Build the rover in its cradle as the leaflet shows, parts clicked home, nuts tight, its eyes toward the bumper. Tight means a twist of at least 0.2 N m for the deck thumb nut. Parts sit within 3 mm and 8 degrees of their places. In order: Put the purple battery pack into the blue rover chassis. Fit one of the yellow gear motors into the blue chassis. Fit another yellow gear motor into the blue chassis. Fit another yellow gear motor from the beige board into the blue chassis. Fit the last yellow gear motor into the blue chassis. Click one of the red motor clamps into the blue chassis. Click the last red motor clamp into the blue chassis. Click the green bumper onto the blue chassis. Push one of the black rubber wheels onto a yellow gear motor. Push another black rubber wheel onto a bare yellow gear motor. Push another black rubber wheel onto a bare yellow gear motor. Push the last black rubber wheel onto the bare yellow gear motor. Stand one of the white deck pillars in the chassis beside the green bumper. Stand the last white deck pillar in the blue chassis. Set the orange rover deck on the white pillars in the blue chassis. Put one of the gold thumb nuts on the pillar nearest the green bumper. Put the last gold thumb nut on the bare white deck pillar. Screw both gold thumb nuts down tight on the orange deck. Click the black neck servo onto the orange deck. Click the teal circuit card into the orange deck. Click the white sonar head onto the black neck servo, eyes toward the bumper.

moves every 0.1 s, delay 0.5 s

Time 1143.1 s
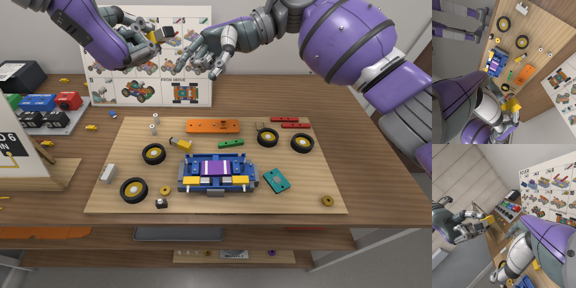C551 R494552335449539424424520561052t515501624i515592625m507544575r490541566e576548296 L476538336556529578476416548005t517468624i517440626m507455563r490457556e391513264 E500550

R503517495517495493500 L500522507487486497500
R503517494517495492500 L500521508487486496500
R504517494517495492500 L501521508487486496500
R503517494518495492500 L500522508487486496500
R503517494517495493500 L500521508488486497500t501473489e509501510
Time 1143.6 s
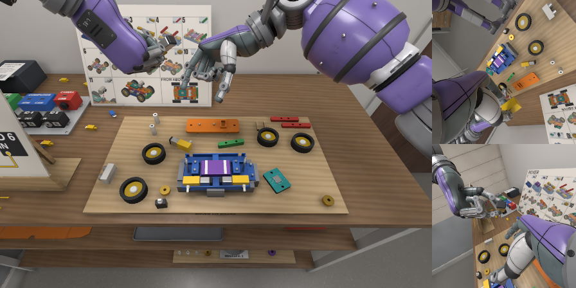C550 R496562332464570438420511559052t515501624i515592625m507544575r490541566e581546294 L475547342536546581455433558005t517468624i517440626m507455563r490457556e396512270 E500550

R504517493517495493500 L499522509487486496500e509502510
R505517492517495492500 L500520509487486496500e509503510
R505517492517495492500 L500522509487486496500e510505511
R505517492517495492500 L500522508487486496500
R505518493516495493500 L499522508487486496500
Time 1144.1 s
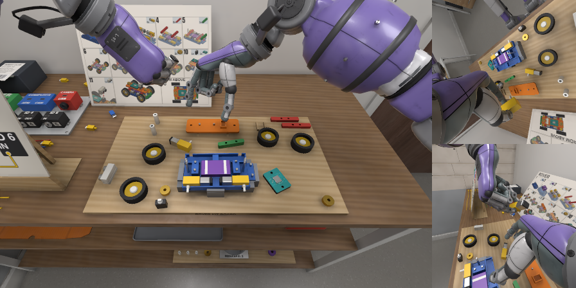C551 R499572330480590461416504554052t515501624i515592625m507544575r490541566e586546292 L475559346520563575435451558005t517468624i517440626m507455563r490457556e400513275 E500550

R503518494513496494500 L499521509487486496500
R502519496508497496500 L500522510487486497500
R501512498504499498500 L499521510488486497500
L499522509487486496500
L499521509488486496500
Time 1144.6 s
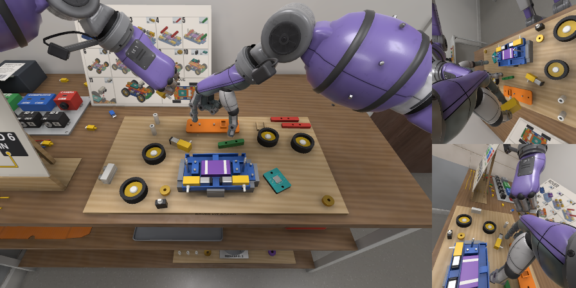C551 R502581327495599489412501547052t515501624i515592625m507544575r490541566e591547289 L474571350508578562419469549005t516468624i517440626m507455563r490457556e405516281 E500550

L499521510488486496500e513509510
L499522511487486496500
L498522512487486496500
L498522512487486496500
L499520513488486496500
